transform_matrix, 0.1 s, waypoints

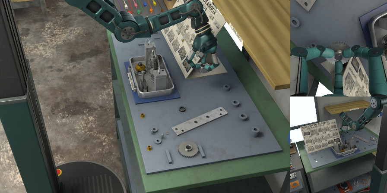R 601 7 992, 0 0 -100, -56 83 0, 22, tips 0 -19 136, 16 9 137, -17 10 136. Base. Camera 151 -1169 1941, 14 73 -66, 98 -19 -1
matrix: -0.829 -0.559 0.002 0.601 -0.559 0.829 0.001 0.007 -0.002 0.000 -1.000 0.992; gripper: 0.022; thumb: 0.000 -0.019 0.136; index: 0.016 0.009 0.137; middle: -0.017 0.010 0.136
base: 0.000 0.000 0.000

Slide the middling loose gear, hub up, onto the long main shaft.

matrix: -0.373 -0.928 0.001 0.518 -0.928 0.373 -0.007 0.053 0.006 -0.004 -1.000 1.022; gripper: 0.007; thumb: 0.000 -0.009 0.129; index: -0.002 0.000 0.123; middle: 0.001 0.001 0.122
base: 0.000 0.000 -0.001
